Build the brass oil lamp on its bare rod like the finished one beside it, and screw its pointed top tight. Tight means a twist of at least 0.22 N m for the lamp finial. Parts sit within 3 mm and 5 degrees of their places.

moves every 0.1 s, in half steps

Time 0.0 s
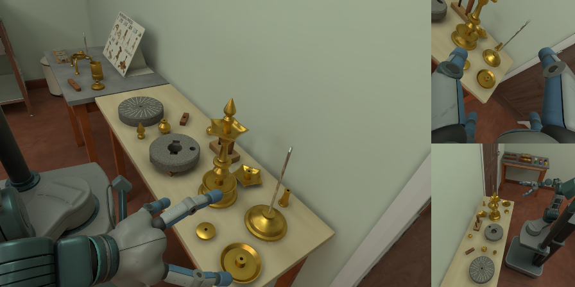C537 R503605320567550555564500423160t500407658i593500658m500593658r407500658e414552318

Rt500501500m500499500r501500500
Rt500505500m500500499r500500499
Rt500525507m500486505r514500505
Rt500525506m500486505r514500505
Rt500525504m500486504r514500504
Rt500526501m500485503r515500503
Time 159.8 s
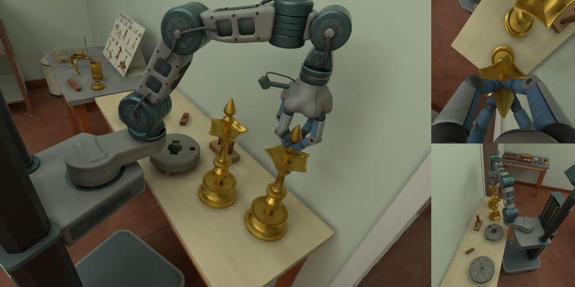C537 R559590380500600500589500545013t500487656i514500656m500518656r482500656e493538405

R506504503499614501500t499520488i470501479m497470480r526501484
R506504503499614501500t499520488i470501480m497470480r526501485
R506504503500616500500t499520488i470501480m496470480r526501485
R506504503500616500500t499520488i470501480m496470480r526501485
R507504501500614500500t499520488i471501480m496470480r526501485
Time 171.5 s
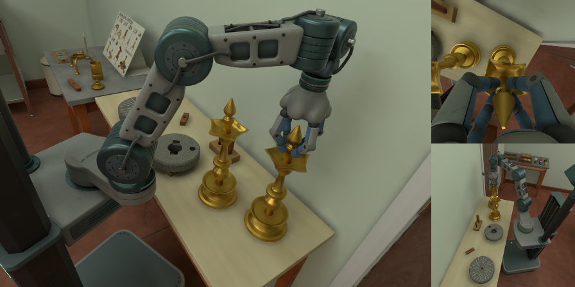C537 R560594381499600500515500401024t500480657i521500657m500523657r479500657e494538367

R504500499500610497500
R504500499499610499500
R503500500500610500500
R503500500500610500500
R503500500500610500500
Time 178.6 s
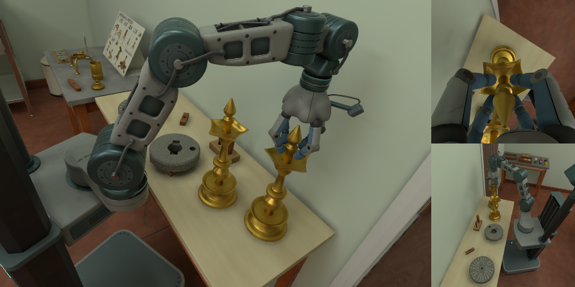C537 R560594380500600500406500467040t500470657i530500657m500530657r471500657e491538366

R500502500
hold
hold
hold
Rt500504500i495500500m500495500r504500500
hold
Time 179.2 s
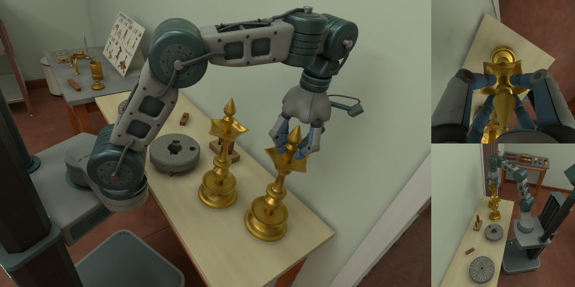C537 R560594380500600500406500466037t500472657i528500657m500528657r472500657e491539366

Rr504500500
Rt500504500i495500500m500495500r504500500
Rt500504500i495500500m500499500r504500500
Rt500504500i495500500r504500500
Rt500504500i500500499m500501499r505500500
Rt500504501i501500500r499500500
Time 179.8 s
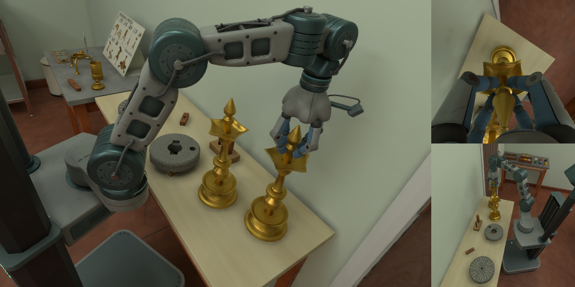C537 R560594380500600500406500466028t500478657i524500658m500526658r477500658e491538366

Rt500501500i496500499m500496499r503500499
Rt500504497i488500495m500489496r509500495
Rt500506496i485500494m500486495r513500494
Rt500508496i485500493m500485494r515500493
R500498500500516500500
R500498500500558500500i485500493
R500498500500594500500i484500493e500494506
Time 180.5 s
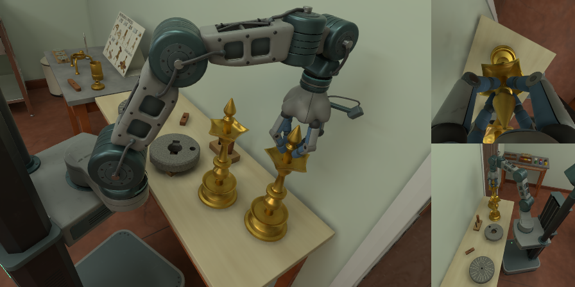C537 R560595380499600500401499483025t500480656i522500657m500524657r478500657e491538366

R500498500500608500500t500508496i482500492m500483492r516500492
R499498501500610500500t500510495i480500490m500481491r518500491e494498503
R500498503499610499500t500510495i480500490m500480491r519500491
R500498503500610500500
R500498503500610500500
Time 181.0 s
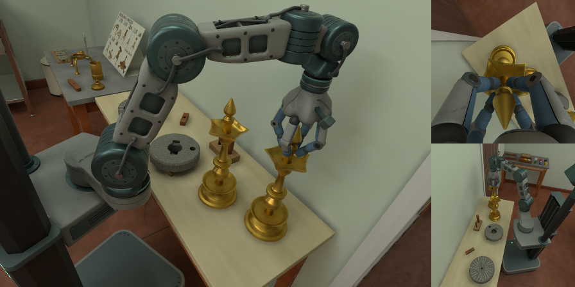C537 R560595380499600500432500573024t500480656i522500657m500524657r479500657e490537368

R501498504500610500500
R501498504500610500500e496490521
R501498504500610500500
R501498504500612500500
R501498504499610499500
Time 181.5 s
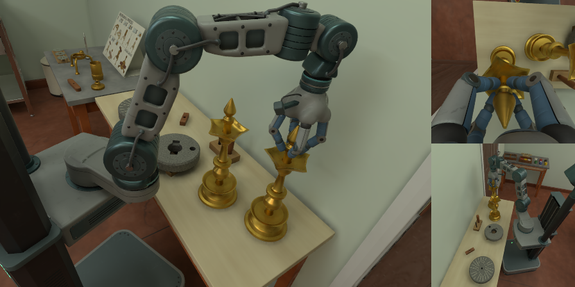C537 R560595380499600500524500597024t500480656i522500657m500523657r479500657e489535372

R504498504499610499500
R504500504500610500500
R504500504500610500500
R504498504500610500500
R506498503499610499500
